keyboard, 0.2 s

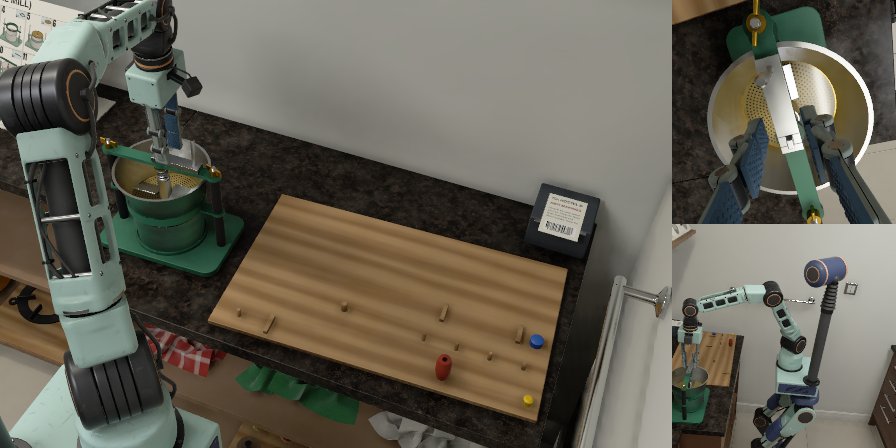R -279 954 1143, 0 100 2, -34 2 -94, 33. Base. Camera 2013, 2 71 71, 100 -2 0

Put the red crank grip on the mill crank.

> d8 r38 s6 q3
